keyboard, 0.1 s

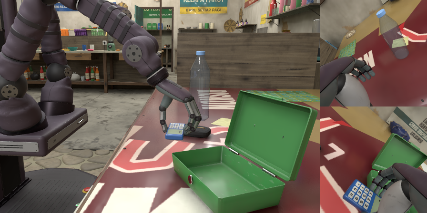R 51 241 774, 0 100 0, 99 0 -11, 45, tips 16 8 140, 21 69 140, 3 69 141, -13 68 136, -27 65 121. L -76 103 1416, 0 100 0, -100 0 -9, 96, tips 15 13 140, 21 -98 141, 4 -98 140, -12 -98 136, -27 -101 121. Camera 348, 0 22 98, 100 0 0

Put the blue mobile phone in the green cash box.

R> d13 s17 e4 x15 index 0 -1 0
